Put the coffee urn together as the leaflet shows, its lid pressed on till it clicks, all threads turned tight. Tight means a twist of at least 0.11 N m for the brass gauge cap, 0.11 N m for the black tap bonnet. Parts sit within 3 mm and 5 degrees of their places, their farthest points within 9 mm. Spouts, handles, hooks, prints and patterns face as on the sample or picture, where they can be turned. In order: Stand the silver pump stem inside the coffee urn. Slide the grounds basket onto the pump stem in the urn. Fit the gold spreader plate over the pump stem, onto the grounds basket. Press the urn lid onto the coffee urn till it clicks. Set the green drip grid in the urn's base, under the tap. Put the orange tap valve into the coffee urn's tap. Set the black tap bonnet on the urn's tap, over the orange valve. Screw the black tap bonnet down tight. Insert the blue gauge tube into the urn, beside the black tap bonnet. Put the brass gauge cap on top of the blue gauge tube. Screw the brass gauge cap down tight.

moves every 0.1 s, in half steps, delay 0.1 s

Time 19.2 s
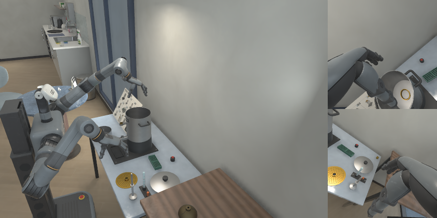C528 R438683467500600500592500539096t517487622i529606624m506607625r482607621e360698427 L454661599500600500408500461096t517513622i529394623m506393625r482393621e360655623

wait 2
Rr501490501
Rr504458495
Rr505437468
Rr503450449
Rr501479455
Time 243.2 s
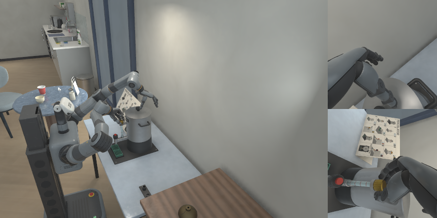C528 R422713597558582500501500600034t516521623i526571625m506572624r487540566e419679486 L473687607500600500408500461096t517513622i529394623m506393625r482393621e379681631

R501500493500446500500
R501500493500434500500
R504500494501434502500
R504498494501436502500e506528478
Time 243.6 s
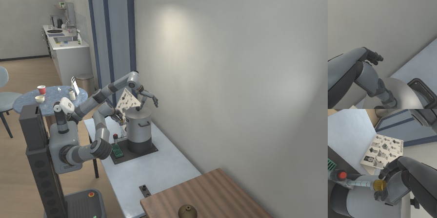C528 R422713597554582520465501594034t517521623i526571625m506572624r487540566e420686478 L473687607500600500408500461096t517513622i529394623m506393625r482393621e379681631

R503498497500438500500
R505500496500436500500
R505502496500432500500
R507500495500428500500t500503500i500497500m500496500e535536535
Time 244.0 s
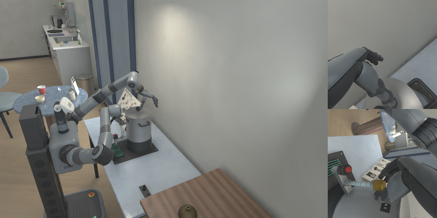C528 R423713596539582542426500568034t517521623i526571625m506572624r487540566e423692476 L472687607500600500408500461096t517513622i529394623m506393625r482393621e379680631

R505500498500424500500t500504500i500496500m500495500e538534551
R506500499500428500500t500504500i500495500
R504500500500442500500t500504500i500496500m500496500
R502502499497464499500t500504500i500495500m500495500
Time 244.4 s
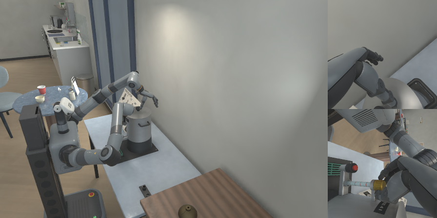C528 R423713596512581557402500521027t517525623i525568625m506567624r487540566e431700485 L473687607500600500408500461096t517513622i529394623m506393625r482393621e379681631

R500502500497496499500t500499500i500500499
R497500499497526499500t501508498i500495498m500497498
R496500500500548500500t502523493i499488497m500491496r500500497e474474452
R495500502500562500500t504536486i499482495m500485493
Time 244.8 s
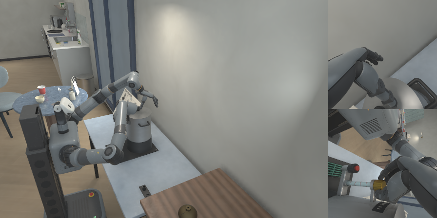C528 R423713596508582557401500514024t517525623i525566624m506564625r487540566e432701487 L473687607500600500408500461096t517513622i529394623m506393625r482393621e379681631

R495500502500568500500t506537485i499482494m500484493r500500497
R495498502500564500500t508537484i498481494m500483493r500500497
R497498503502550499500i499483494m500484493r500500497
R500498504502534499500t511534486i499486495m500484493r500500497
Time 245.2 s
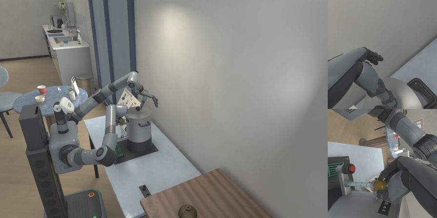C528 R422713596532582547417500556020t512527623i525563624m506564624r487540563e425695477 L472686606500600500408500461096t517513622i529394623m506393625r482393621e379681631

R503498503502518499500t512532487i499488496m500486494r500500497
Rt513529489i499491497m500488495
Rt513527491i499492498m500489496r500501498
Rt512526491i499493498
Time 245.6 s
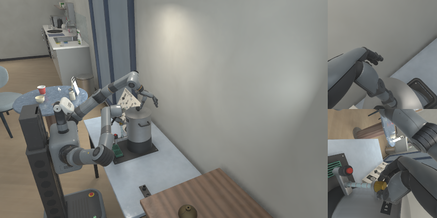C528 R422713596538582543426499567021t512526623i525562623m506564624r487541558e423693475 L472687607500600500408500461096t517513622i529394623m506393625r482393621e379680631

R506498504t508518496i500495499m500493498
Rt501504499i500498499m500498499r500499501
R506496504t499499500i500500499m500500499
Rt499499500i500501500m500501500
R504496500499502498500t499499500i500501500m500502500
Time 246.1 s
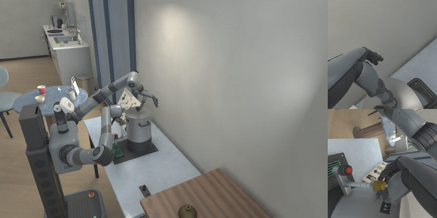C528 R422713596538582542427499568024t512524624i525565623m506565624r487540559e423693475 L472687607500600500408500461096t517513622i529394623m506393625r482393621e379680631

R502496499t500498499i500501500m500503500e496492500
Rt501493499i501506500m500507500r500500502
Rt503493500i501511500m500508500r500500505
Rt504496501i501511501r500500505
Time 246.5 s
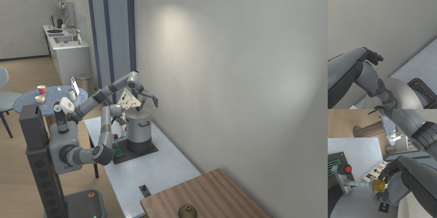C528 R423712596539582542427500568034t512520623i526569624m506570624r487540560e422691476 L473687607500600500408500461096t517513622i529394623m506393625r482393621e379681631

Ri500504501r500500505
Rt502501500i500499500
R497494497t501497500i500501500m500504500r500500502
R491482491t501491500i501508500m500510500
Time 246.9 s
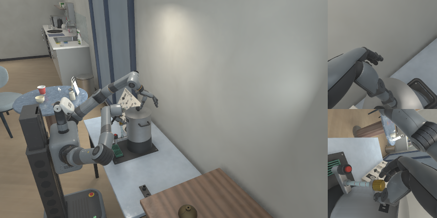C528 R423712596539582542427500568041t516518624i526576624m506575624r487540566e422691476 L473687607500600500408500461096t517513622i529394623m506393625r482393621e379681631

R484466483t501488500i501511500m500512500
R476454476
R467446469t500496500
R452442460
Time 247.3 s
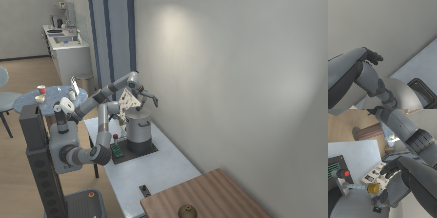C528 R419705592539582542427500568064t517507624i527586624m506587624r487540566e420690474 L473687607500600500408500461096t517513622i529394623m506393625r482393621e379681631

R438442453e465482470
R429450448
R431464454
R450478465
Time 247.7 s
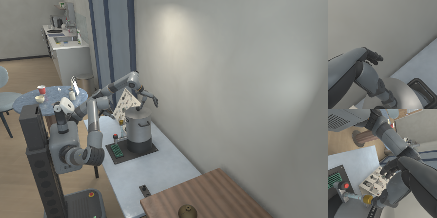C528 R405693582540581542427500568065t517506624i527587624m506587624r487540566e413687467 L472687607500600500408500461096t517513622i529394623m506393625r482393621e379681631

R468490477
R485496491
hold
R500500500
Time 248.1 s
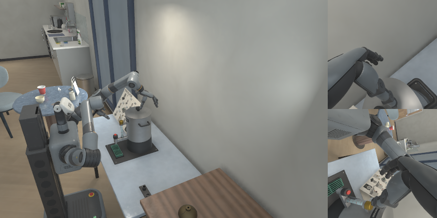C528 R399691578540582542427500568065t517506624i527587624m506587624r487540566e410687464 L473687607500600500408500461096t517513622i529394623m506393625r482393621e379681631

hold
R500498500 L500498500
R500488500e497486499 L500488500e500488500
R500474500e497470499 L500474500e500472500
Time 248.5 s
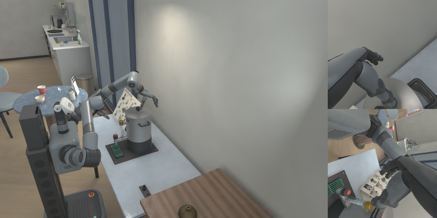C528 R399690578539582542427500568065t517506624i527587624m506587624r487540566e410686464 L473686607500600500408500461096t517513622i529394623m506393625r482393621e379680630

R500458500e500460500 L499458498e499460498
R498448501e502456504 L497448499e501454493
R500450500e502456504 L500448500e501454493
R500454500e501456502 L501454502e500456496
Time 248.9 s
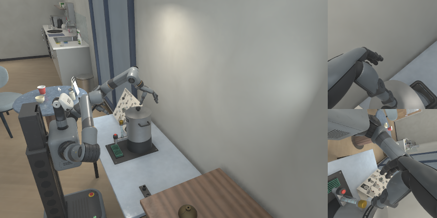C528 R399681578539582542427500568065t517506624i527587624m506587624r487540566e410679464 L472677607500600500408500461096t517513622i529394623m506393625r482393621e379673630

R500460500e500458500 L500460500e500458500
R498460501e500460500 L500460500e501460502
R498460501e500458500 L500458500e501458502
R500458500e500456500 L500458500e501456502
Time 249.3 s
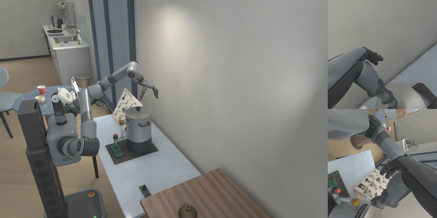C528 R399672578539582542427500568065t517506624i527587624m506587624r487540566e410670464 L473668607500600500408500461096t517513622i529394623m506393625r482393621e379664629

R500464500e498458496 L500464500e499458507
R500478500e498470495 L500480500e499472512
hold
hold
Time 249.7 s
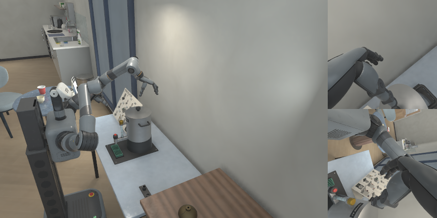C528 R399666578539582542427500568065t517506624i527587624m506587624r487540566e410662464 L473662607500600500408500461096t517513622i529394623m506393625r482393621e379656631

hold
hold
hold
hold
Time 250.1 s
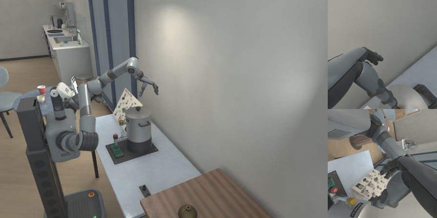C528 R399666578539582542427500568065t517506624i527587624m506587624r487540566e410662464 L473662607500600500408500461096t517513622i529394623m506393625r482393621e379656631

L498498501
hold
hold
hold
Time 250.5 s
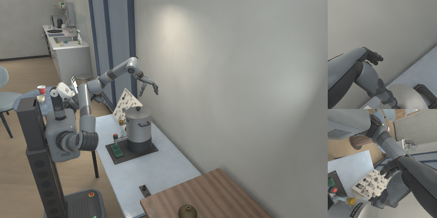C528 R399666578539582542427500568065t517506624i527587624m506587624r487540566e410662464 L473662607500600500408500461096t517513622i529394623m506393625r482393621e379655631

hold
hold
hold
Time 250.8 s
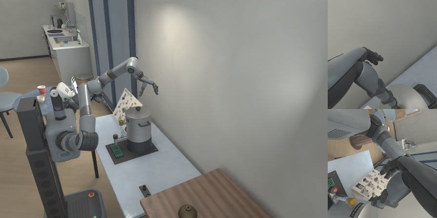C528 R399666578539582542427500568065t517506624i527587624m506587624r487540566e410662464 L473662607500600500408500461096t517513622i529394623m506393625r482393621e379655631

hold
hold
hold
hold
hold
hold
hold
hold
hold
hold
hold
hold
hold
hold
hold
L500500500
done
